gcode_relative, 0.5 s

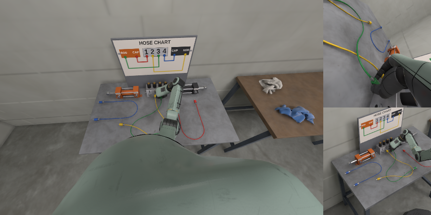R 668 -229 53, 33 -9 -94, 26 97 0, 5, tips 20 40 149, 21 74 150, 8 54 75, -13 52 68. Base. Head -20 57. Camera 95 -24 831, 51 -19 -84, -35 -94 0

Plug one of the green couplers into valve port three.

G91 G1 X7.9 Y-2.1 Z-0.4 A0.0 B0.0 C0.0 S0.0
